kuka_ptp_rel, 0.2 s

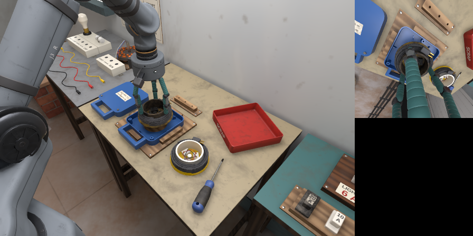R joints -30 33 44 92 -14 51 -69, 604 59 99, -1 0 -100, 80 -60 -1, 86. Torso joints 799. Base. Camera 106 -282 594, 65 33 -68, 42 -91 -4

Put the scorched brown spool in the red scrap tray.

PTP_REL {A1 4.44, A2 -0.97, A3 0.28, A4 -2.38, A5 -0.78, A6 2.40, A7 -5.98}
GRIP(76.8)
